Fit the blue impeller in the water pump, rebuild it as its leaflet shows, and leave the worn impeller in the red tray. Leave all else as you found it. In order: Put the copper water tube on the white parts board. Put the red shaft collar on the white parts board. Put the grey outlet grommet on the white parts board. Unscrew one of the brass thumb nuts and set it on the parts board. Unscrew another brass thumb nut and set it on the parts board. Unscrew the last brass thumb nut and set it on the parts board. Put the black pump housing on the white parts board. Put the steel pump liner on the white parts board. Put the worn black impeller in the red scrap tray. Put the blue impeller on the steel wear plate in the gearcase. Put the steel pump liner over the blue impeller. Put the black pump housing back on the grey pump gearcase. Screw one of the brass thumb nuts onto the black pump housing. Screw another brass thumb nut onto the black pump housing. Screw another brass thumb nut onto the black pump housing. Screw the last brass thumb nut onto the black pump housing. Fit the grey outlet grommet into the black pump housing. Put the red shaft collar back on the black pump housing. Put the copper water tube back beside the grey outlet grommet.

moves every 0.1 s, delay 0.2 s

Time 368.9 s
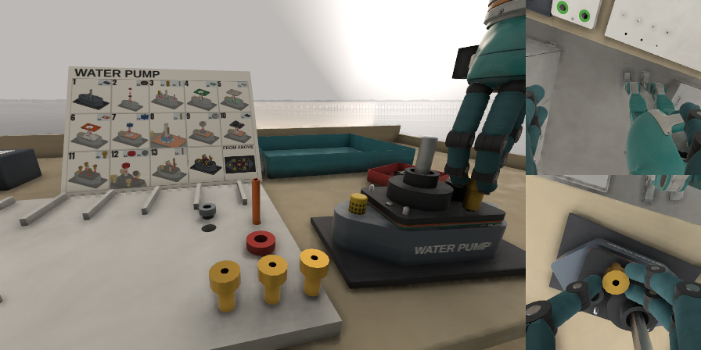C518 R560517309500600500428500431021t500481645i512520647m488519646e624441276 L410448244500600499588501548126t500575645i512426647m488426647e389423181 E471518

R499500500500441500500t500499500
R499500500500442500500
R499500500500446500500
R500500500500466500500
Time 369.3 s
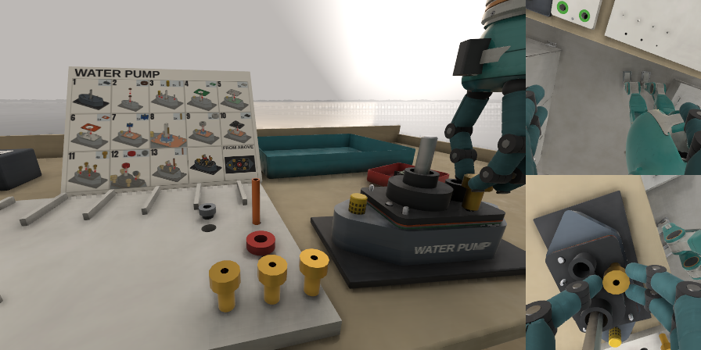C518 R559517309500600500497500400022t500481645i512520647m488519646e624441277 L410448244500600499588501548126t500575645i512426647m488426647e389423181 E471518

R500500500500488500500
hold
hold
R501500500500501500500t500503500i500496500m500497500
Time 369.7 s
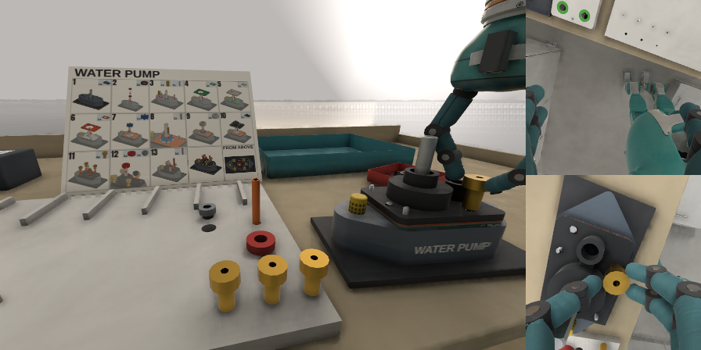C518 R559517309500600500548500412023t500480645i512520647m488520646e624442277 L410448244500600499588501548126t500575645i512426647m488426647e389423181 E471518

R501500500500502500500t500501500i500499500m500499500
R500500500500503500500t500506498i500496499m500496499
R500500500500506500500t500511496i500492497m500492497
R500500500500516500500t500513495i500490496m500490496
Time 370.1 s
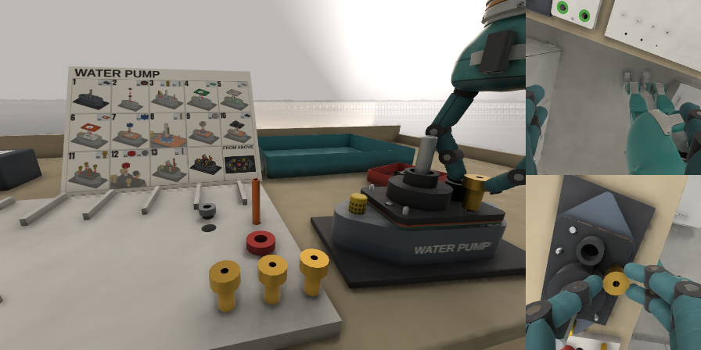C518 R559517309500600500546500411020t500481645i512518647m488519646e624442277 L410448244500600499588501548126t500575645i512426647m488426647e389423181 E471518

R500500500500529500500t500513495i500489496m500488496
R501500500500543500500i500490497
R501500500500553500500
R501500500500557499500i500491497
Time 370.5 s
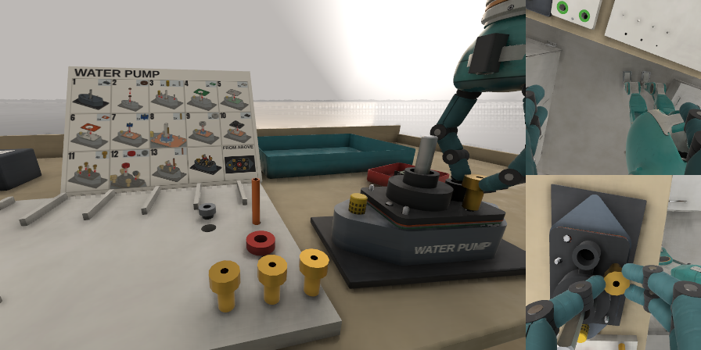C518 R559517309500600500515500401016t500484644i512516646m488518646e624441277 L410448244500600499588501548126t500575645i512426647m488426647e389423181 E471518

R501500500500558499500t500514494i500490496m500488496
R500500500501558500500i500489496
R500500499501559500500
R500500499500559499500
